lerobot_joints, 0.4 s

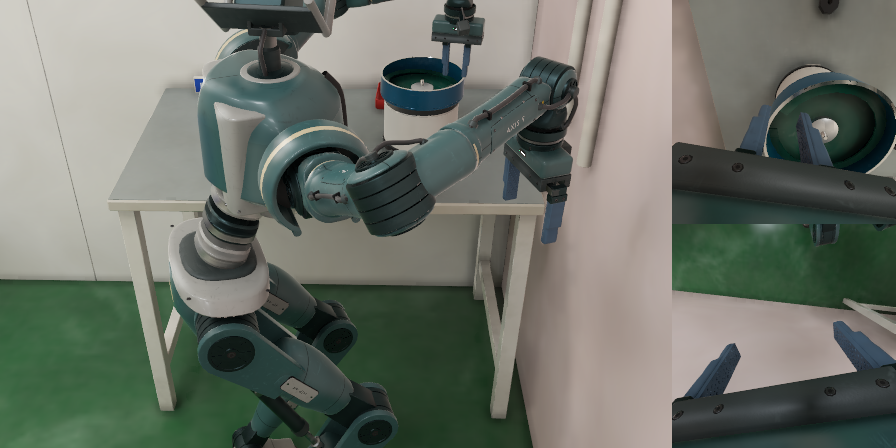R joints 3 117 17 113 123 -96 29, 331 -374 316, 0 0 -100, 0 100 0, 110. L joints 104 49 -92 82 98 -100 91, 519 306 232, 0 0 -100, -85 53 0, 32. Torso joints 299. Base. Camera -214 -1224 977, 23 79 -57, 96 -29 -2
{"right_j1.pos": 3.0, "right_j2.pos": 117.3, "right_j3.pos": 17.0, "right_j4.pos": 113.4, "right_j5.pos": 123.1, "right_j6.pos": -95.9, "right_j7.pos": 28.6, "right_grip.pos": 100, "left_j1.pos": 103.7, "left_j2.pos": 49.1, "left_j3.pos": -91.5, "left_j4.pos": 81.6, "left_j5.pos": 97.8, "left_j6.pos": -100.3, "left_j7.pos": 91.0, "left_grip.pos": 29, "t1.pos": 298.8, "forward.pos": 0.0, "left.pos": 0.0, "turn_left.pos": 0.0}

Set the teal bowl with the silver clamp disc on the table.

{"right_j1.pos": 3.0, "right_j2.pos": 117.2, "right_j3.pos": 16.9, "right_j4.pos": 113.5, "right_j5.pos": 122.9, "right_j6.pos": -95.8, "right_j7.pos": 28.6, "right_grip.pos": 100, "left_j1.pos": 103.0, "left_j2.pos": 45.2, "left_j3.pos": -92.4, "left_j4.pos": 68.9, "left_j5.pos": 95.7, "left_j6.pos": -99.8, "left_j7.pos": 80.0, "left_grip.pos": 29, "t1.pos": 299.9, "forward.pos": 0.0, "left.pos": -0.1, "turn_left.pos": 0.0}
